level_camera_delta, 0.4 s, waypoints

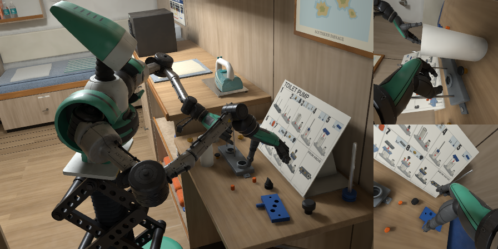R 197 613 981, -1 100 -1, 98 1 21, 96, tips 15 -12 123, 21 106 124, 4 106 125, -13 107 122, -28 104 102. L 105 684 1267, 66 75 6, -31 20 93, 16, tips 15 -26 124, 15 -69 125, 6 -44 74, -10 -40 66, -21 -39 60. Base. Camera 1550, -4 42 91, 100 10 0

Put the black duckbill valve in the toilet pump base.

R501499500500500500476t500500500i495500500m502438453r502433451l507434469 L500500500500500501501t500501500i500500500m500500500r500500499l500500500 B500500500
